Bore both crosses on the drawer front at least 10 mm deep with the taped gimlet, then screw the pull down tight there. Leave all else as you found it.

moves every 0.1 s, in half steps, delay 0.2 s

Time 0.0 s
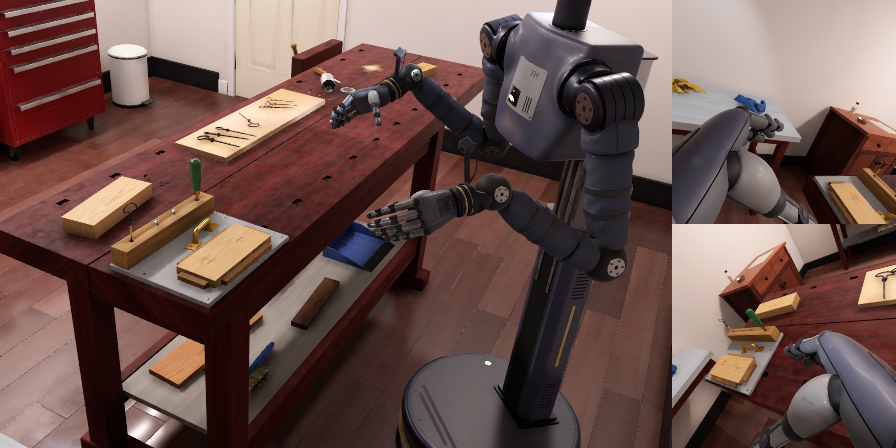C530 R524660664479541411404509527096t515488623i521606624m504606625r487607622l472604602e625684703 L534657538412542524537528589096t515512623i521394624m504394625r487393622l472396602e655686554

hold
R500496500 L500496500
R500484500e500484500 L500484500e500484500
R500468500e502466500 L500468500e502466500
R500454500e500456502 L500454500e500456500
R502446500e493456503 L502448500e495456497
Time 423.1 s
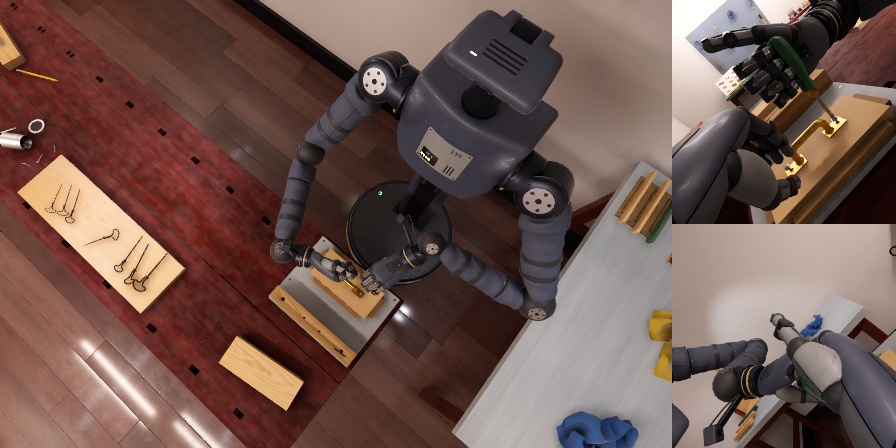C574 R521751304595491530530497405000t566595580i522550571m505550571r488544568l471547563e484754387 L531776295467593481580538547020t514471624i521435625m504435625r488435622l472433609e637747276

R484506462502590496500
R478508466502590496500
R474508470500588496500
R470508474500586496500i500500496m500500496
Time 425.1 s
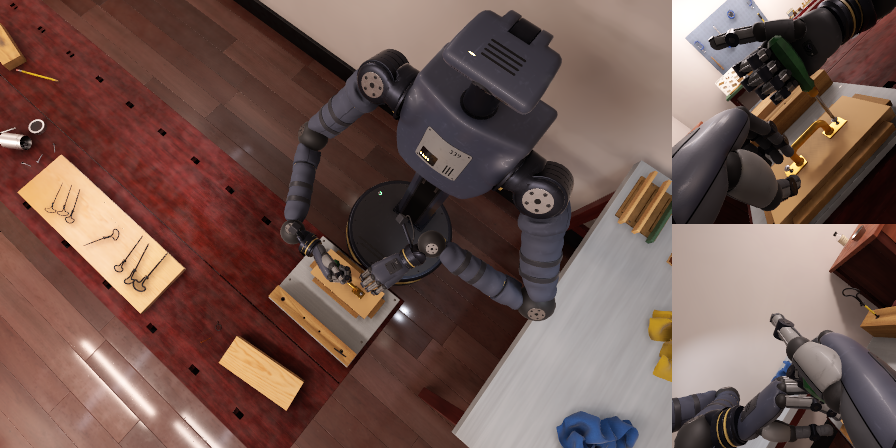C574 R521751300599489506506498400000t566595580i522550570m505549570r488544568l471547562e487758402 L530776295467593481580538547020t514471624i521435625m504435625r488435622l472433609e637747276

R488500538500412500500e487444374
R488500530500428502500e495448396
R494504516500462502500m500500496
R500506506
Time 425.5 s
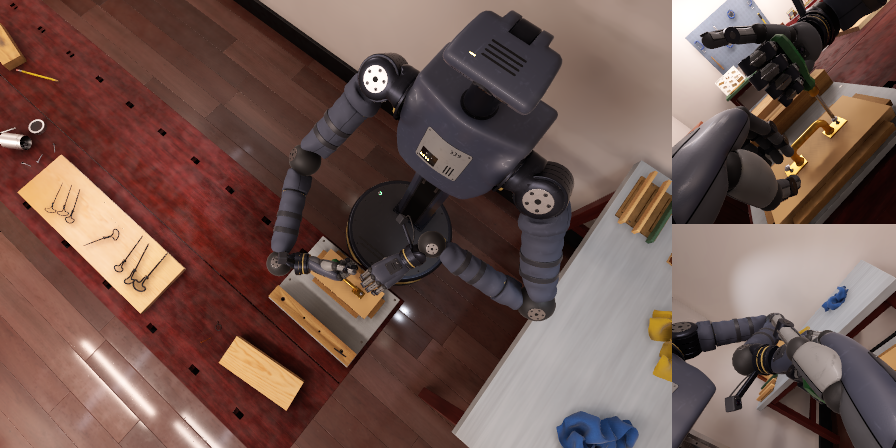C574 R518751310577489563563498423000t567595580i523550570m505549570r488544568l471547562e482749378 L530776295467593481580538547020t514471624i521435625m504435625r488435622l472433609e637747276

hold
hold
hold
hold
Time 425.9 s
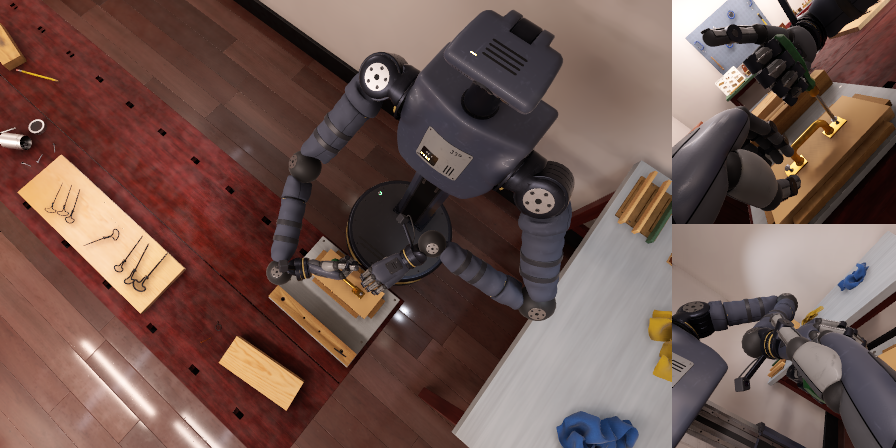C574 R517751312570491571571498430000t567595580i523550570m505549570r488544567l471547562e482745370 L531776295467593481580538547020t514471624i521435625m504435625r488435622l472433609e637747276

hold
R500506500
R500508496502506498500
R508508484502536498500
R514508470504570498500
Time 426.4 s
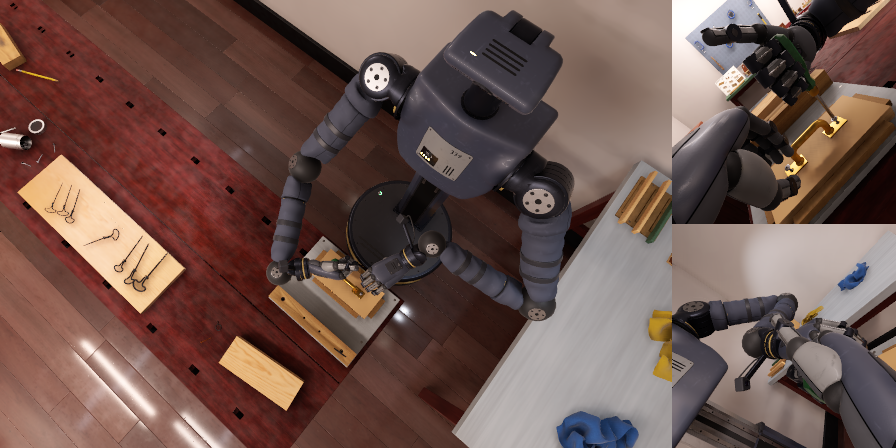C574 R517751312570491571571498430000t567594580i523550570m505549570r488544568l471547562e482745370 L531776295467593481580538547020t514471624i521435625m504435625r488435622l472433609e637747276

R510508466504586498500
R504508464502590498500i500500497e515544626
R500508460502590496500e527540618
R494508460502590496500l500500498
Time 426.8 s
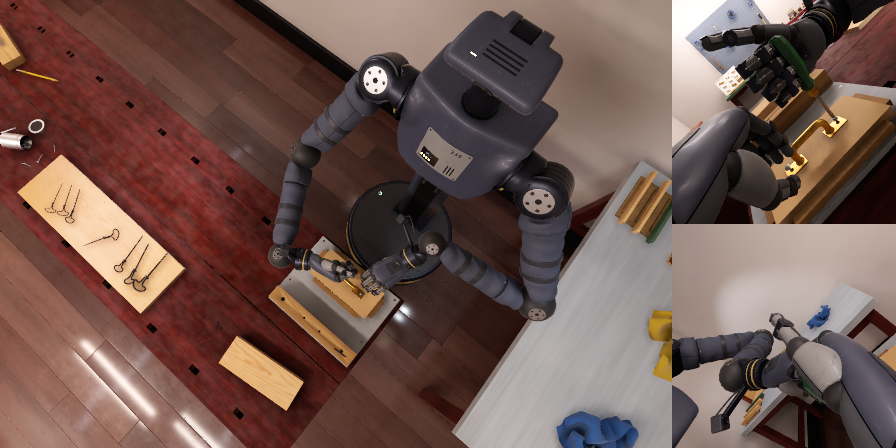C574 R521751305592491538538497407000t567594580i523550570m505549570r488543567l471547562e481752387 L531776295467593481580538547020t514471624i521435625m504435625r488435622l472433609e637747276

R486508462502590496500
R480508466502590496500
R474508470500592496500r500500497
R470508474498592496500
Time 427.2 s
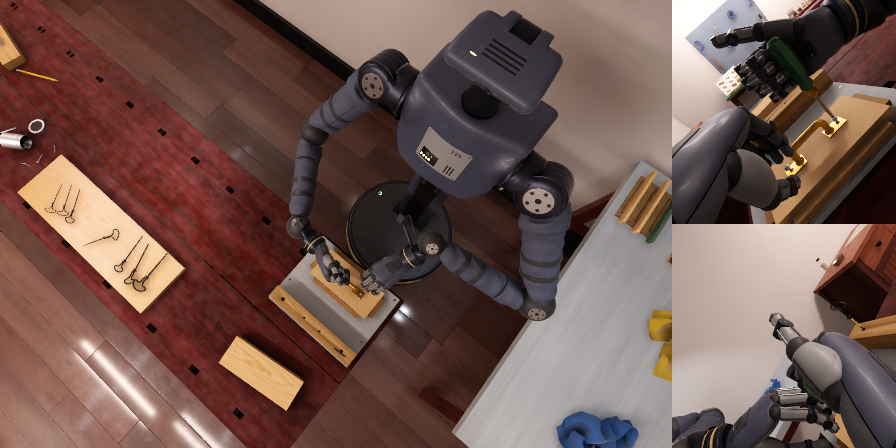C574 R520751294596491475475497403000t567594580i523550570m505549570r488543567l471547562e488760409 L531776295467593481580538547020t514471624i521435625m504435625r488435622l472433609e637747276

R466506478498590494500e568528521
R464506484498584494500e580532499
R476502492500554494500e572528493
R494498500498518494500e536514498
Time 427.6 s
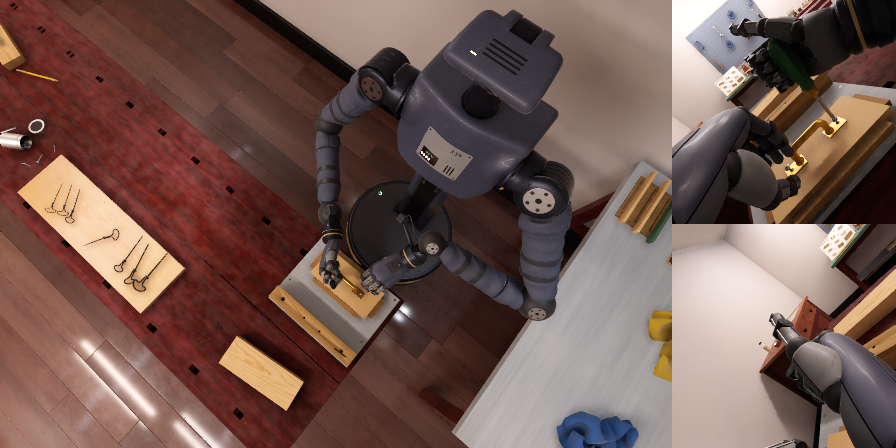C574 R513751286562490422421496438000t567594580i523550570m505549570r488543567l471547562e499764417 L531776295467593481580538547020t514471624i521435625m504435625r488435622l472433609e637747276

R512496508496472496500i500500497
R526496514498434496500
R530498520500418496500e454478498
R530498526500414498500e460482478
